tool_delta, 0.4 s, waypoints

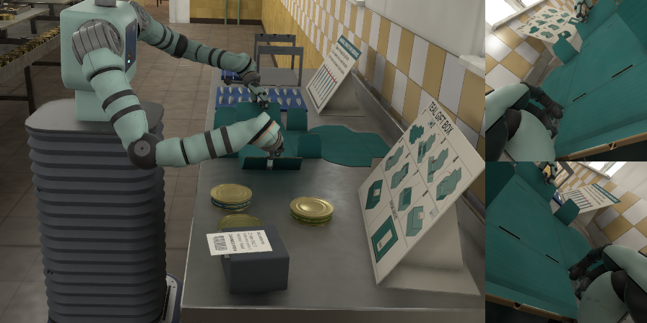R 109 577 1391, 13 95 28, 40 -30 87, 30, tips 12 10 91, 13 69 92, 5 36 62. L 82 577 1837, 16 95 -26, -50 30 81, 30, tips 12 -10 91, 13 -69 91, 5 -36 63. Base. Camera 610, 1 39 92, 100 -3 0

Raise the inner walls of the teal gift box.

R527569459499500500500t501500500i500500500m500500500 L527430458500500500499t502499500m500500499 B500500500
